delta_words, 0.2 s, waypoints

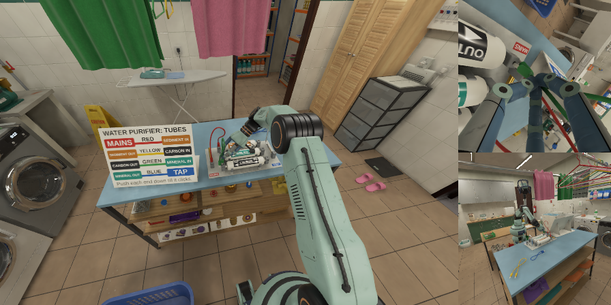R -23 569 530, -64 67 -37, -67 -73 -16, 0, tips 0 -2 146, 8 5 148, -7 6 148. Base. Head -12 46. Camera 686, 0 72 70, 100 0 0

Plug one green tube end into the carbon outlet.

R left 1 down 4 tipaway 0 open 17t500516490i477487483m523485483 B500500500
